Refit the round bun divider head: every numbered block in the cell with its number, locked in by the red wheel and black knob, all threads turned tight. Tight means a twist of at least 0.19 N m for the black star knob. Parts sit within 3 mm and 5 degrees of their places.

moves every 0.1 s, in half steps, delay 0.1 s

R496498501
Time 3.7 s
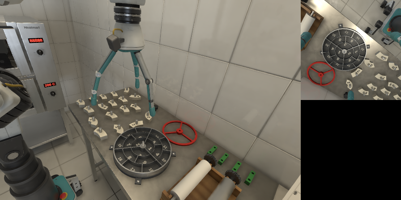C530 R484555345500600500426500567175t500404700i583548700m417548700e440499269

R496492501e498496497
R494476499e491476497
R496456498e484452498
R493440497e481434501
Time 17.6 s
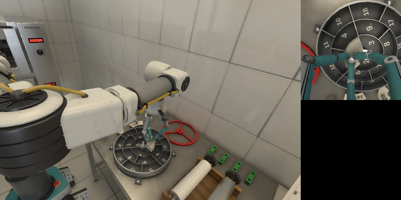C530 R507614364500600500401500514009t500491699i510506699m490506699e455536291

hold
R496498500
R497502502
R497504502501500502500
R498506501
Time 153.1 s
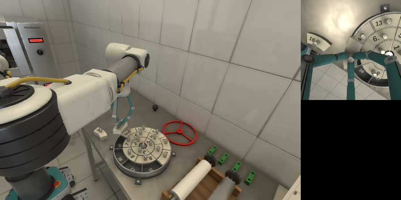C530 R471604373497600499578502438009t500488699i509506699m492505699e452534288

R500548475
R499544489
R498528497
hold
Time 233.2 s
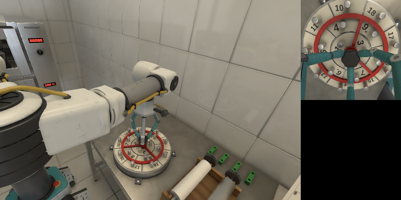C530 R498614363500600500407500463031t500478699i518511699m480511700e451535287

R496496500500646500500
R496496500500646500500e501506497
R498496501500648500500
R498496501500648500500i483494495m519489493
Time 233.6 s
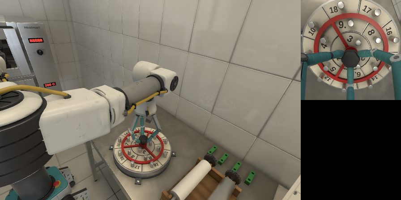C530 R498614363500600500409500543031t500478699i518511699m480510700e451535287

R498496501500646500500
R497496499500646500500
R497496499500642500500
R497496499500624500500
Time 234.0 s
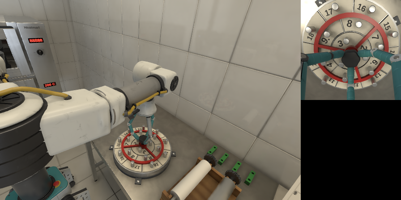C530 R498614363500600500469500595031t500478699i519512699m481511700e451535287

R497496499500600500500
R497496499500564500500
hold
hold
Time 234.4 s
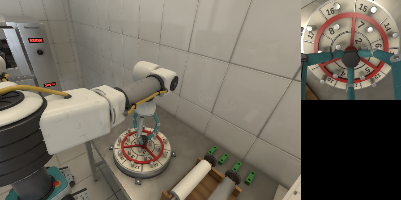C530 R498614363500600500529500596031t500478699i519512699m481511700e451535287

hold
hold
hold
R497496499500498500500t500505498i491496497m510494497
R497496499500492500500t500499500i500500501m500500501
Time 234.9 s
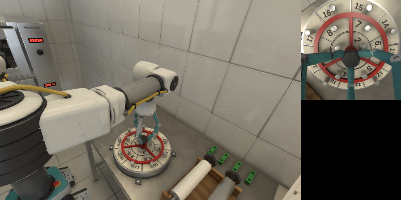C530 R498614363500600500534500594031t500478699i519512699m481511700e451535287

R497496499500476500500i501501500m499500500
R497496499500454500500t500499500i501501500m499501500
R497498502500420500500t500498500i501501499m499501499e502508499
R497498502500388500500t500497500i502501500m498502500
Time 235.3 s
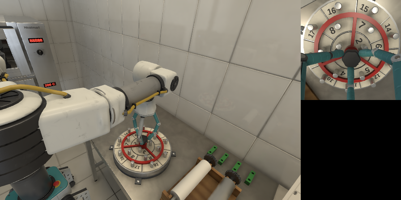C530 R498614363500600500518500598036t500476699i521513700m479512700e451535287

R497498502499366498500i503501500m497502500
R497496499499358498500t500498500i503501500m497502500
R496498500499354498500t500498501
R497496499500354500500
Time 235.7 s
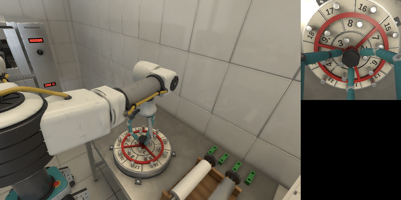C530 R498614363500600500449500586043t500473699i524515699m476514700e451535287

R497496499500354500500t500499500i501500500
R497498499500354500500t500499500
R496498500500352500500e501506497
R496496500499352498500
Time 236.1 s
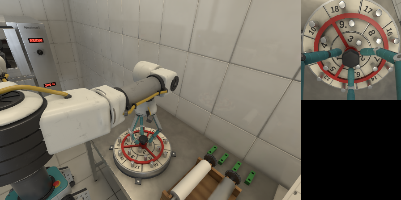C530 R498614363500600500402500521045t500471699i525515699m475515700e451535287

R497496502499352498500
R497498499499354498500
R497498499500354500500
R497498499500354500500
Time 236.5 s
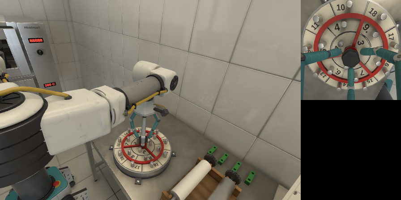C530 R498614363500600500418500443045t500471700i525515699m475515700e451535287

R497496499500352500500
R496496500500352500500
R496498500500352500500e501506497
R496498500500354500500
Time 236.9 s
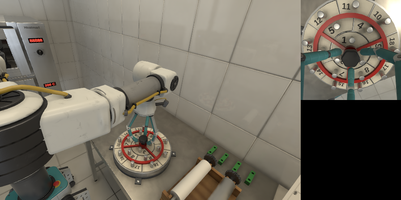C530 R498614363500600500487500401045t500471700i525515699m475515700e451535287

R498496501500354500500
R497496499500354500500
R498496501500352500500
R497498499500352500500
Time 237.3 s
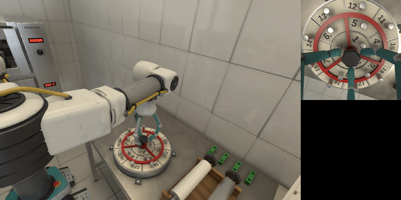C530 R498614363500600500563500423045t500471700i525515699m475515700e451535287

R497498499500352500500
R497498499500358500500
R497496499502376499500e497504495
R496498500500402500500
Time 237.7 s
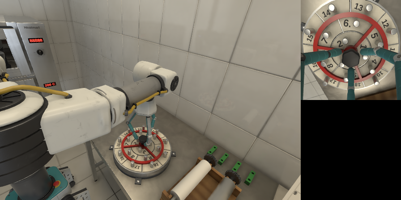C530 R498614363500600500600500493045t500471700i525515699m475515700e451535287

R496496500500436500500
hold
hold
hold
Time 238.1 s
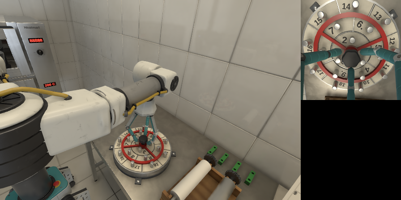C530 R498614363500600500596500528045t500471700i525515699m475515700e451535287

R497498499
hold
Rt500505500i496497500m505497500
R497498499500504500500
R498496501500508500500t500505500i496498500m505497500
R498496501500512500500t500505500i496498500m505497500
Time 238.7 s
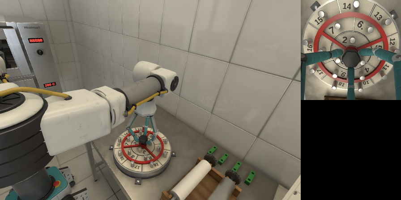C530 R498614363500600500596500528037t500475700i522512699m479513700e451535287

R497496502500524500500t500505500i496498500m501499500
R496498500501544497500t500505498i494497498m507496497
R497498499501572497500t500512496i485492495m516490494
R497498499500600500500t500518493i477487491m524485490
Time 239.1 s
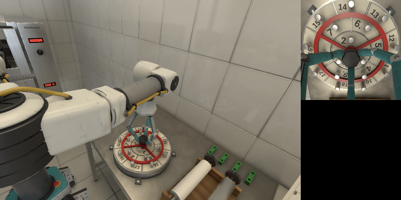C530 R498614363500600500599500516033t500478700i521511700m480512700e451535287

R498496501500622500500t500516495i479489492m521486492
R498496501500634500500t500512496i482492494m516488494
R498496501500640500500i482493494e501504497
R497496499502642499500
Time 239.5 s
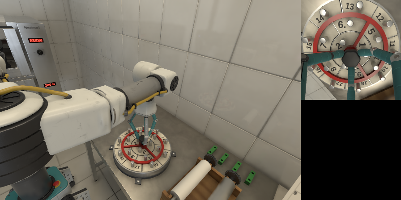C530 R498614363500600500590500456031t500478699i520510699m481511699e451535287

R497496499502642499500
R497496499500642500500
R497496499500642500500
R497496499500642500500t500514496m518489493
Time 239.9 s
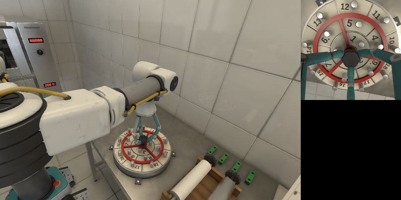C530 R498614363500600500532500405031t500478699i520511699m481511699e451535287

R497496499500644500500
R497496499500644500500i481492494m519488493e501506497
R497496499500642500500t500515496
R497496499500642500500i480491493m520487492
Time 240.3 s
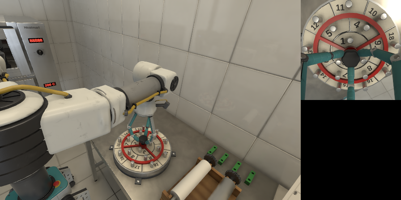C530 R498614363500600500455500411031t500478699i519511699m481511699e451535287

R496496500500634500500
R496496500502620499500t500516495i479491493m521487492
R496496500502600499500i479490492
R497496499500580500500i478490492
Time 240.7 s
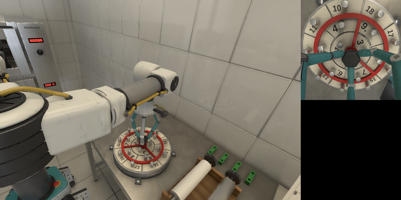C530 R498614363500600500406500466031t500478699i519511699m481511699e451535287

R497496499500564500500
R496496500500552500500
R496496500500544500500
R496496500500538500500
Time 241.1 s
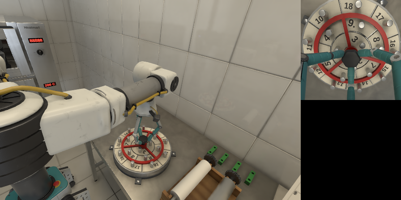C530 R498615363500600500400500506031t500478699i519511699m481511699e451535287

R496496500500536500500
R496496500500536500500
R496496500500538500500
R496496500500538500500
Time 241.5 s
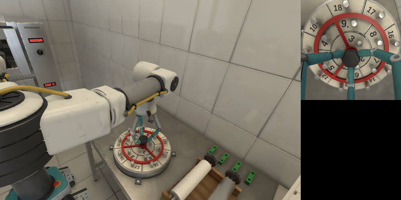C530 R498615363500600500404500527031t500478699i519511699m481511699e451535287

R496496500500538500500
R496496500500536500500
R496496500500536500500
R497496499500536500500t500517495i477490492m523485491e503508501
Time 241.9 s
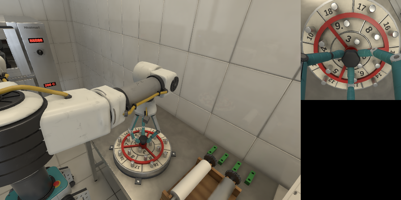C530 R498615363500600500412500547031t500478699i519511699m481511699e451535287

R497496499500538500500t500518494i476489491m524485490
R496496500500538500500
R496496500499538498500
R496494500499536498500
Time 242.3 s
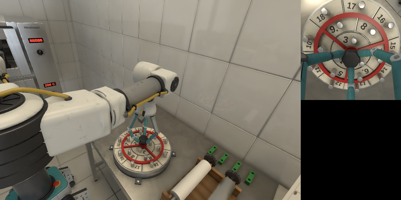C530 R498615363500600501423500564031t500479698i519511699m481511699e451535287

R496494500500536500500
R496496500500536500500
R496496500500538500500
R496496500500538500500
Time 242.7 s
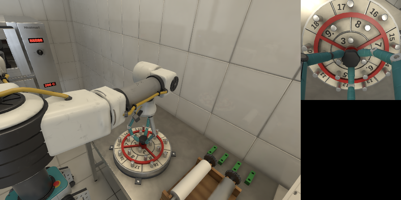C530 R498615363500600500438500578031t500479698i520510699m482512699e451535287

R496496500500538500500t500518495i474490491m522482490
R496496500500538500500
R496496500500534500500
R496496500500526500500i473492491
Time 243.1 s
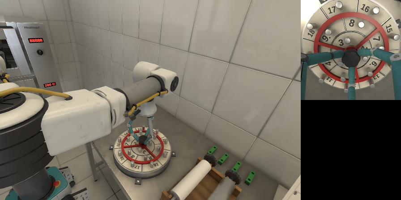C530 R498615363500600500456500590031t500478699i520510699m483512699e451535287

R496496500500520500500
R496496500500516500500i472493491m520480491
R496496500500500500500
hold
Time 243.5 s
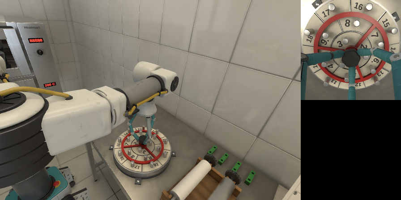C530 R498615363500600500467500594031t500478699i521509699m483513699e451535287

hold
Ri472494491m519479491
hold
Rt500515495i477493492m518484492
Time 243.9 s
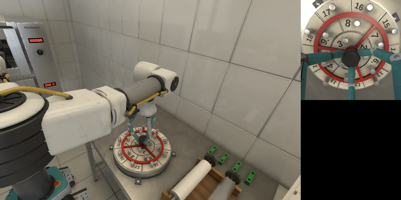C530 R498615363500600500465500594031t500478699i520510699m483512699e451535287

Rt500506498i490498497m507493497
R497494499t500499500i501500500m500501500
R497482499t500499500i501501500m499501500
R497464499t500499500i501501500m499500500
R494432497t500498500i501501500m498500500
R486404492t500496500i503502500m496502500
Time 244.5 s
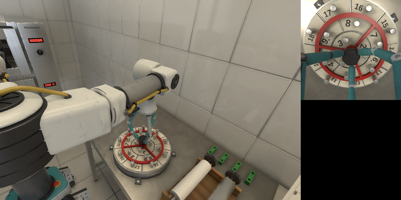C530 R498612363500600500465500594035t500476699i522511699m481513699e451535287

R469382478t500490500i508506500m490505500
R455372466t500485500i512508500m486507500
R454386464t500483501i514510500m484508500
R463412471i510507500
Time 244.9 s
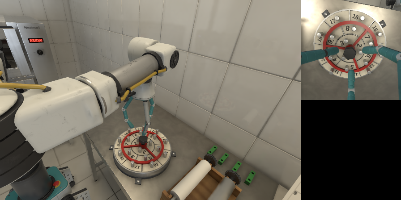C530 R494593359500600501465500594062t500462699i533518699m468520699e448534284

R477446483e490502490
R489472493t500498500e499508498
Rm499500500e500506500
hold
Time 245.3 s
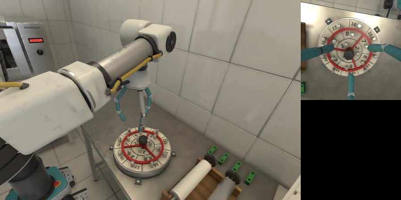C530 R490585356500600500465500594080t500453700i540523699m460524699e446533282

hold
hold
hold
hold
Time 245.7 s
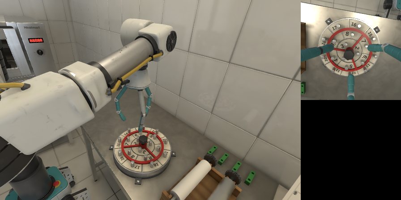C530 R490585356500600500465500594080t500453700i540523699m460523699e446534282

hold
hold
hold
hold
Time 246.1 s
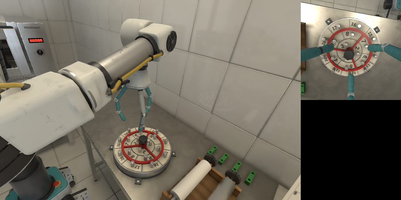C530 R490585356500600500465500594080t500453700i540523699m460523699e446534282

done
